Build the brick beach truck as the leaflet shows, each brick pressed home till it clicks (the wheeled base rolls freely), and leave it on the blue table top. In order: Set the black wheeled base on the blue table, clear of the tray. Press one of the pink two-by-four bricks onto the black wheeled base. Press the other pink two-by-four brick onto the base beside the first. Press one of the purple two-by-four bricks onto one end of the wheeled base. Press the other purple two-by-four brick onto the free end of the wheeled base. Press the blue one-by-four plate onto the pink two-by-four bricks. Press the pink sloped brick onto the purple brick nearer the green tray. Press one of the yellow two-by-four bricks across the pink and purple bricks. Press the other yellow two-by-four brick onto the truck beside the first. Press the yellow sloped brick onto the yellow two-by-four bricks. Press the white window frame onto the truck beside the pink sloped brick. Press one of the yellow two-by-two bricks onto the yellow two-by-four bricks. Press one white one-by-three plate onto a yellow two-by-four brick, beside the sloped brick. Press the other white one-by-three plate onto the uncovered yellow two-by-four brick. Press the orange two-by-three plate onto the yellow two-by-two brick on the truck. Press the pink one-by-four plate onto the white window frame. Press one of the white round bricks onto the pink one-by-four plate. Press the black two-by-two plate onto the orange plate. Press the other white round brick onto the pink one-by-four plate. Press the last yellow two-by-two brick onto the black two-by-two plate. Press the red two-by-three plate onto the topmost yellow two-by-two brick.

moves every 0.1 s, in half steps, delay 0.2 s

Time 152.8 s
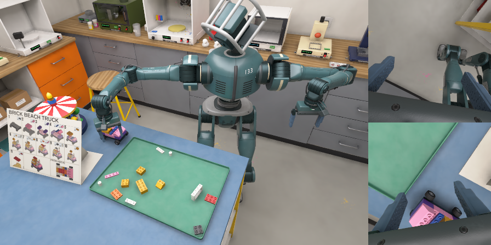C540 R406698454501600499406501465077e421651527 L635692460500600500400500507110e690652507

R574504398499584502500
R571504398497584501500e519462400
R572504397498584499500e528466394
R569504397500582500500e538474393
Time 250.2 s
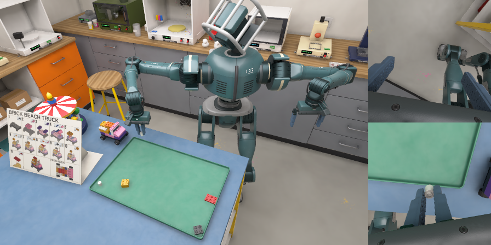C540 R435702470500600500401501513014e426647544 L636692461500600500400500505110e691652509

R405470553501530503500
R408472553502528501500e513500524
R420488545502518501500e509502516
R437502534502508501500e504502508
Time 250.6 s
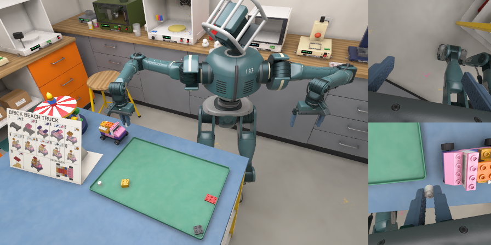C540 R415696481500600499406501534014e431646554 L636692461500600500400500505110e691652509

R464506521502504501500
hold
R498500499499500502500
R501500498
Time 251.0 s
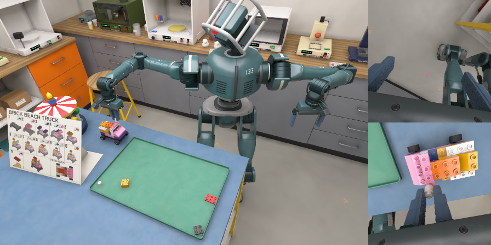C540 R402695489501600500409501542014e432646557 L636692461500600500400500505110e691652509

hold
R500502500
R501508498
R503514499498500499500
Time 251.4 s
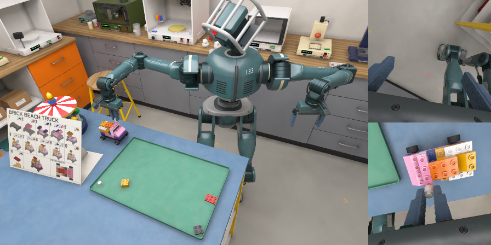C540 R402695489500600500409500542014e432646557 L636692461500600500400500505110e691652509

R502514501
R502512501
R500510500
R500512500
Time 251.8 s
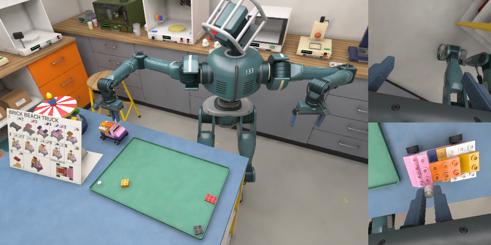C540 R402697489500600499409501542014e432646557 L636692460500600500400500505110e691652509

R499512502
R499516502
R499520502
R499522502
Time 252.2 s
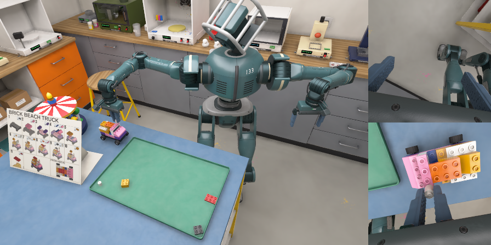C540 R402698489500600498409501542014e432646557 L636692461500600500400500505110e691652509

R499524502
hold
hold
R499516502
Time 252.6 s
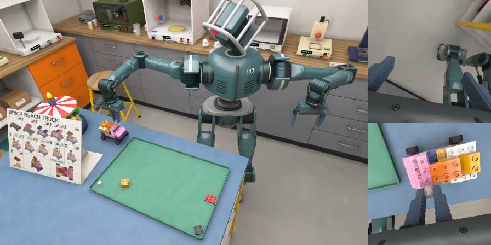C540 R402698489500600498409501542014e432646558 L636692461500600500400500505110e691652509

R499508502
R499504502
R499502502503500499510
hold
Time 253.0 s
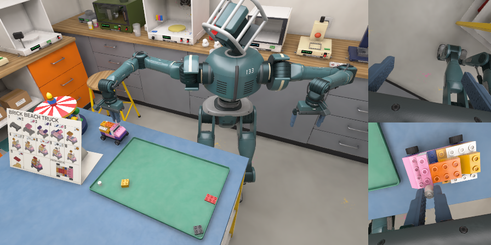C540 R402698489500600498409501542014e432646558 L636692461500600500400500505110e691652509

hold
hold
hold
R500500500
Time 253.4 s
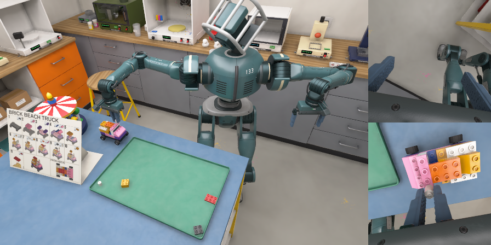C540 R402698489500600499409501542017e432646557 L636692460500600500400500505110e691652509

R500496500
R500482500
R503466495500500500506e498504499
R514454476498504499500e491506484
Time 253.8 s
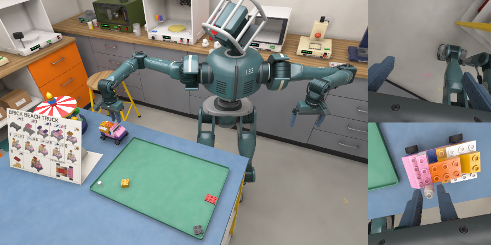C540 R402698489500600499409500542024e432646557 L636692460500600500400500505110e691652509

R530454453498512499500
R546476430500522500500
R556502415502530501500
R560518410501534498500
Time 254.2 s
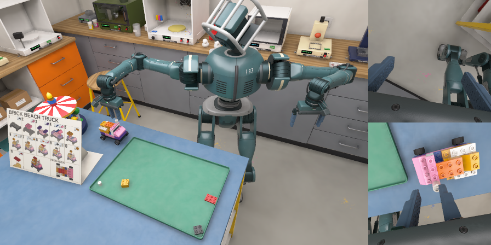C540 R405689484501600498411501546030e430646554 L636692461500600500400500505110e691652509

R561522408500538500500
R559522407500540500500
R558522406498538499500
R554522404498538499500
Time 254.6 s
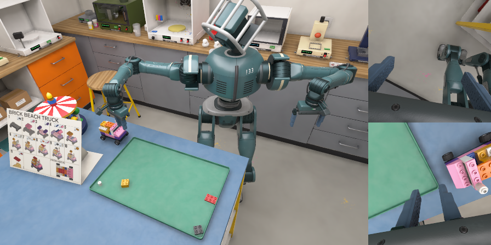C540 R419692464500600500427500568030e424646535 L636692461500600500400500505110e691652509

R551522402500540500500
R547520401500540500500
R543522399500538500500
R538522400499538502500
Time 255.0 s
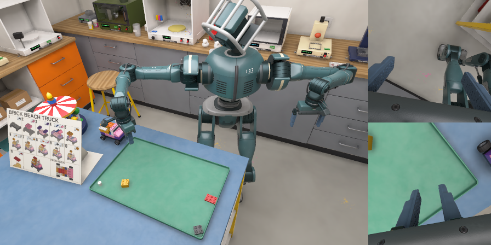C540 R429696446500600500445500584030e422647520 L636692461500600500400500505110e691652509

R536522399499538502500e519506399
R532520398499538502500
R528518396499538502500
R525522393500538500500
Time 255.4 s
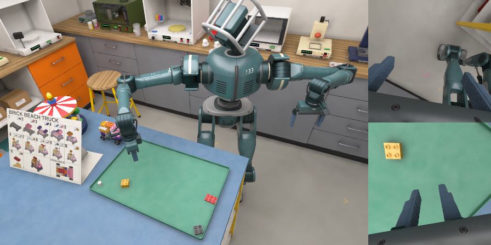C540 R437700424500600500471500596030e424650498 L636692461500600500400500505110e691652509

R522522394500538500500
R521524393499536502500
R520524397499532502500
R517532409499522502500
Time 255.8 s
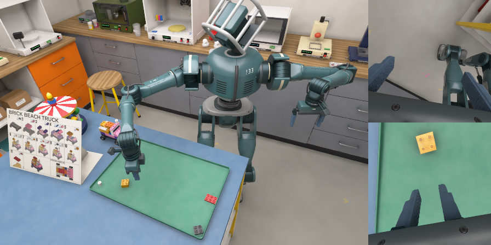C540 R443704402501600501499499600030e434652475 L636692461500600500400500505110e691652509

R514536424499512502500
R507528454
R503510482
R497502498497500501500
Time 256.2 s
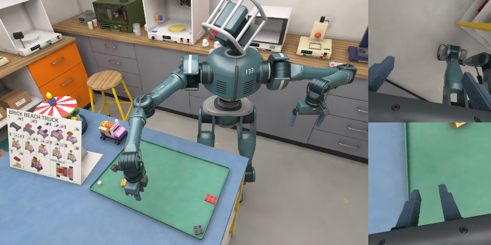C540 R447711382500600501516499599030e452654456 L636692460500600500400500505110e691652509

hold
hold
hold
hold
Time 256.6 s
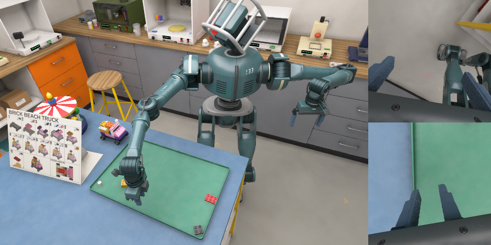C540 R447712380500600500517500599030e455655454 L636692461500600500400500505110e691652509

hold
R499500502
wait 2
R500502500
hold
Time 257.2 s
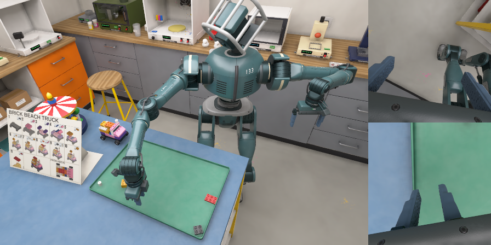C540 R447712380500600500517500599030e455655455 L636692461500600500400500505110e691652509

B499501500
B496506500
R500498500 B493511500
B493511500
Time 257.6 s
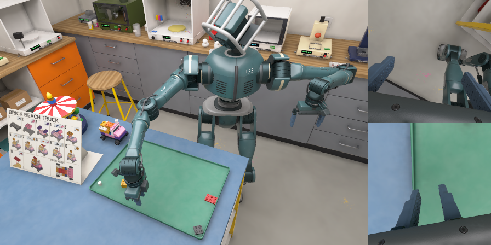C540 R447712380500600500517500599030e455655455 L636692461500600500400500505110e691652509

B496506501
B499501511
B501500527
B502500545
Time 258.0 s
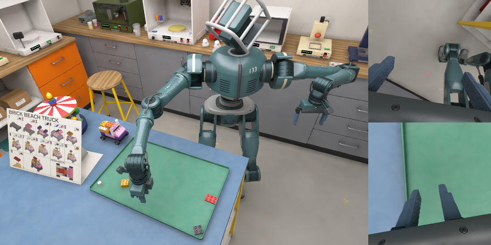C540 R452712382500600500516500599030e459655456 L640692463500600500400500505110e695652512

B502500557
B502500564
B501500567
R500500500 B501500562
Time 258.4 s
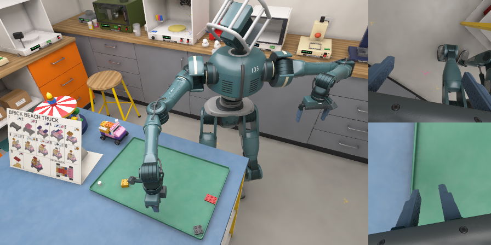C540 R469712370500600500505500600030e468655445 L647692472500600500400500494110e696652526

B501500551
B501500536
B501500519
hold
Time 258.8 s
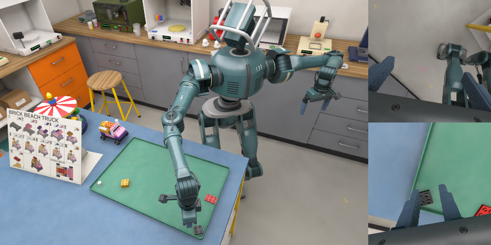C540 R501712355500600500486500599030e487655427 L657692489500600500403500474110e694652553

hold
hold
hold
hold
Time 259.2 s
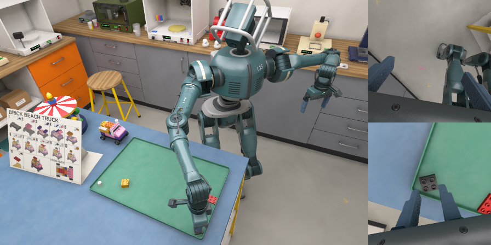C540 R504712354500600500484500599030e488655427 L657692490500600500404500473110e694652554

hold
R502516499
R505530496502498499500
R506540498
R503536500
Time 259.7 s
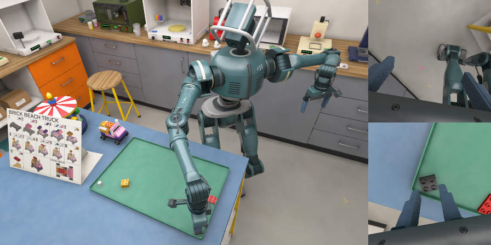C540 R504713354500600500484500599030e488655427 L657692490500600500404500473110e694652554

R498526501
R500514500
R502506499
hold
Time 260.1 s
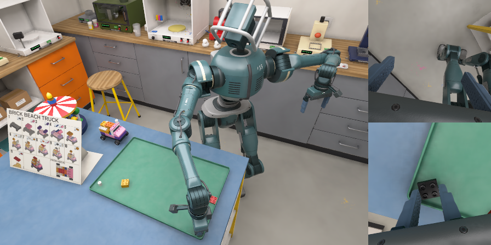C540 R505721353501600501483499599030e491659426 L657692490500600500404500473110e694652554

hold
R500500500500500500483
hold
hold
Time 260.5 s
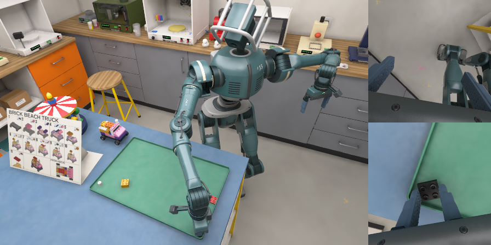C540 R505721353501600501483499599030e491659426 L657692490500600500404500473110e694652554

hold
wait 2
R500482500
R498464504
R483454525
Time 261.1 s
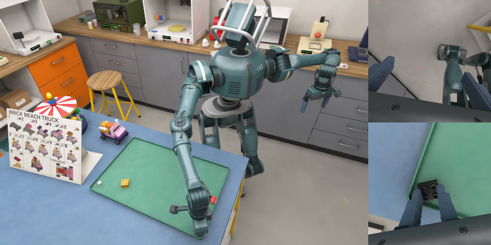C540 R505721353501600501483499599024e491659426 L657692490500600500404500473110e694652554

R465458551500496500500
R449466575500492500500
R443476587502488499500
R442484593502484499500
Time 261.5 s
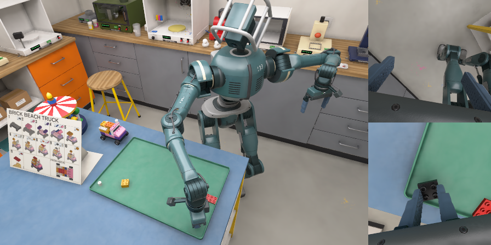C540 R502713358500600500482500598024e479655430 L657692490500600500404500473110e694652554

R440484594502482499500
R439484595502480499500
R437484594502480499500
R437484594502480499500
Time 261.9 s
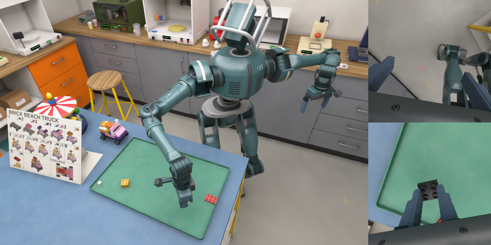C540 R490709377500600500472500596024e457653444 L657692490500600500404500473110e694652554

R439484592502480499500
R437484594502480499500
R435484593502480499500
R437484589502480499500
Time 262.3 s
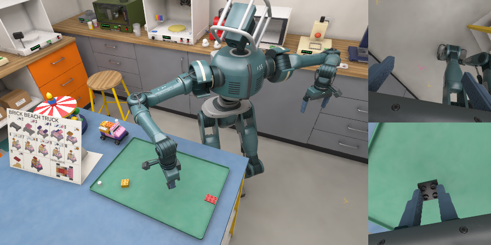C540 R477705396500600500459501591024e442650462 L657692490500600500404500473110e694652554

R434484589501480502500
R433484587501480502500e479482603
R429484585500480500500e487488604
R429486582502482499500e495488601
